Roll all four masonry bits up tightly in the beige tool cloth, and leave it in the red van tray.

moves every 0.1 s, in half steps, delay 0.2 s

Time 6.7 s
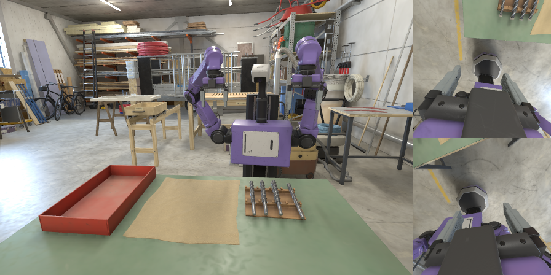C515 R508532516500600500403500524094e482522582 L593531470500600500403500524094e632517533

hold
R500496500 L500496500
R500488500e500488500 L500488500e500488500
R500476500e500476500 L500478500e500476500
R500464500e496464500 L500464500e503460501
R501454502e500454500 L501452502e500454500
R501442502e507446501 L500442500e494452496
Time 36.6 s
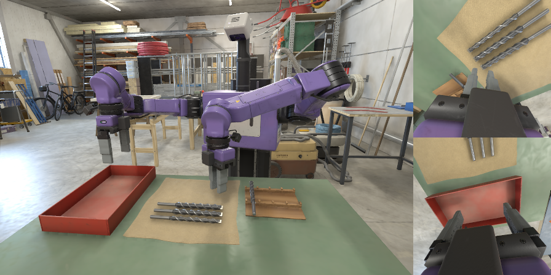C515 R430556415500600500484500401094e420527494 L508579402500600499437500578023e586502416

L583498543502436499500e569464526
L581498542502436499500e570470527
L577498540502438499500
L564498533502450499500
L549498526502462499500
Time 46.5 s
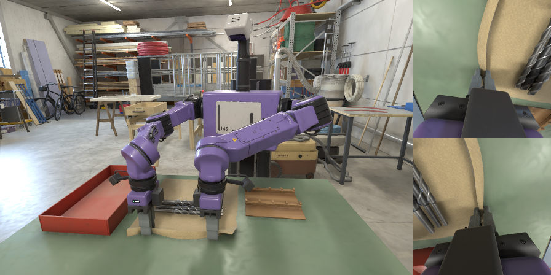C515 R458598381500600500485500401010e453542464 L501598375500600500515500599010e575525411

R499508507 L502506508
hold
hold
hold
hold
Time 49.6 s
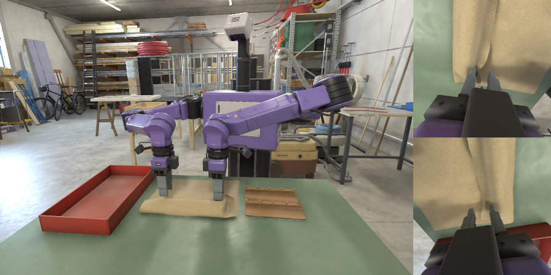C515 R464590421500600500485500401036e421541492 L507590413500600500515500599036e588511412

R515492606e469494568 L518492611e493470513
R517488614e470486574 L519486620e485466515
R518486616e473484575 L519486620e479466516
R517488600e480486564 L516488603e477470517
R513490577e486490549 L511490578e480478513
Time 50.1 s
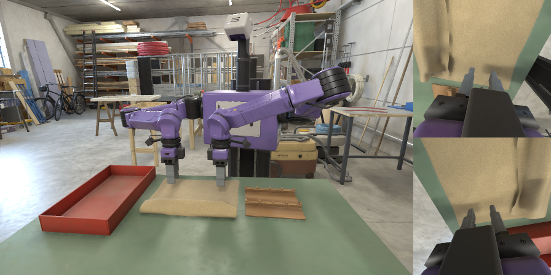C515 R468589444500600499485499401036e414541507 L511589437500600499515501599036e587506414

R506496544 L506494544e487488510
L503498519
hold
hold
hold
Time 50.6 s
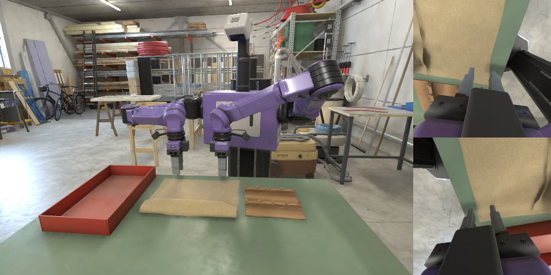C515 R470588457500600500485500401036e411539517 L513588451500600500515500599036e583501417

R501518502 L500520504
R501538502 L500538509
R501548502 L501548511
R498544501 L500542509
R500532500 L501534506e487520493
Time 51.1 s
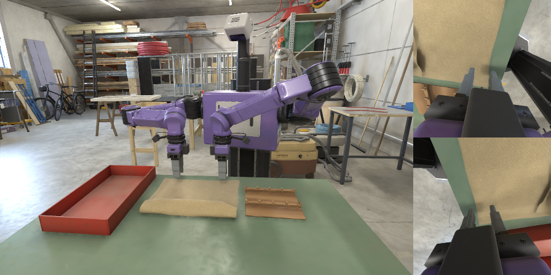C515 R470592458500600500485500401036e411540517 L513592452500600500515500599036e582503416

R500524500 L501524502
L499514498
R500506496500500500492 L500506496500500500492
R500504491500500500500 L500504491
R497504486500500500490 L498504488502500499490
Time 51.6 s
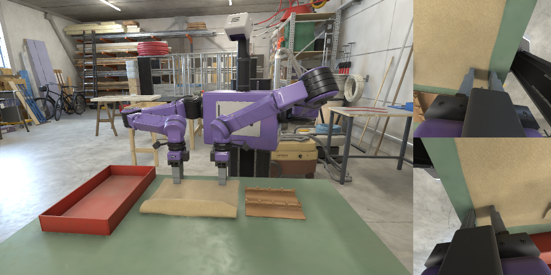C515 R470598458500600500485500401033e411543518 L513598452500600500515500599031e579506415

R497504486500500500490 L498504485502500499490
R497504486500500500493 L498504485502500499493
R497504486 L498504485500500500500
R497504486502500499495 L497504486500500500495
R498504488502500499495 L498504488500500500495
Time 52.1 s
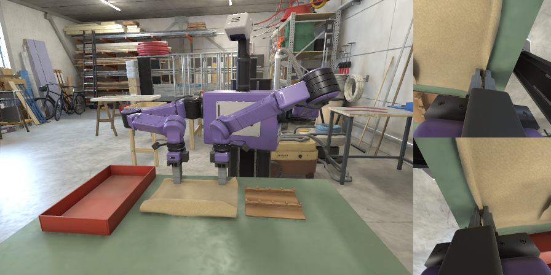C515 R469598455500600500485500401010e411543516 L513598450500600500515500599011e580506415

L499504489
R499504494
L500504496
R499504498500500500490
hold
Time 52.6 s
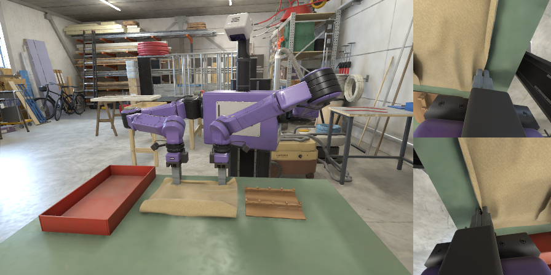C515 R469598453500600500485500401005e412543514 L513598448500600500515500599003e581507415

hold
R499478494e502498495 L499476494
R498448488 L499446487
R496416477 L496412477e535464510
R496398468 L495394466e541464512
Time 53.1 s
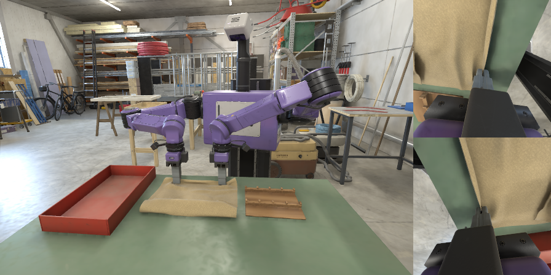C515 R469596452500600500485500401002e412543514 L512596448500600500515500599003e581506415

R494396453 L493390451e539466513
R491402439 L492398436e534472511
R488412424 L488408420e525480509
R486420414 L486418409e517488506
R486434405 L486432400e508496502
